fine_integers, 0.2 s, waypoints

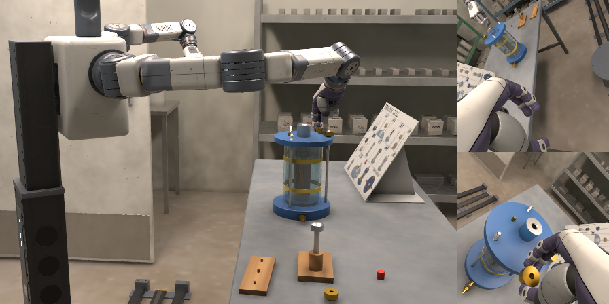R 598 -354 278, 0 0 -100, 35 94 0, 23, tips 15 27 124, 24 65 125, 7 66 125, -10 43 56, -22 42 51. L 565 456 332, 0 0 -100, 11 99 0, 39, tips 15 -20 125, 23 -73 125, 7 -74 125, -10 -40 66, -21 -39 59. Base. Camera -369 -1624 577, 46 86 -23, 88 -47 0
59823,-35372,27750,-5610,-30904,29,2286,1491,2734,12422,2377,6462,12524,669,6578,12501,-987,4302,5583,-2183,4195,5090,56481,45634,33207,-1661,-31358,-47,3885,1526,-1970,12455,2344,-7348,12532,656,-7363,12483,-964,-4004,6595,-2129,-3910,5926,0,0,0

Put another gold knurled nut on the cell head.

60242,-29810,30450,-569,-31407,30,838,1608,4101,12088,2269,5779,12339,639,5888,12270,-997,4328,5567,-2149,4195,5088,56476,45689,33197,-1657,-31360,-33,3873,1512,-1983,12455,2342,-7354,12530,659,-7356,12484,-968,-4004,6579,-2101,-3883,5843,0,-4,0
